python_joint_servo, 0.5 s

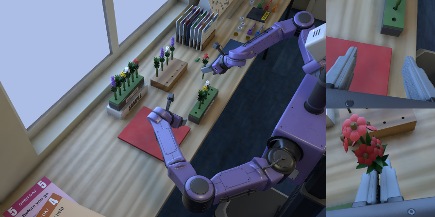R joints 120 51 58 122 35 71 64, 568 -177 157, 71 1 -70, 1 -100 0, 8. L joints 97 63 80 102 110 69 -78, 517 158 147, 5 -69 -72, -100 -7 0, 68. Torso joints 688. Base. Camera 75 909 1225, 37 -54 -76, -82 -57 1
right.servo_j([2.097, 0.892, 1.010, 2.132, 0.611, 1.233, 1.114])
right.gripper.move(0.008)
left.servo_j([1.699, 1.091, 1.399, 1.781, 1.927, 1.198, -1.357])
left.gripper.move(0.068)
torso.move(0.688)
base.move(0.000, 0.000, 0.000)

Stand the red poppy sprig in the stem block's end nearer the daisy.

right.servo_j([2.110, 0.901, 0.949, 2.341, 0.439, 1.411, 1.306])
right.gripper.move(0.007)
left.servo_j([1.699, 1.092, 1.399, 1.783, 1.926, 1.197, -1.355])
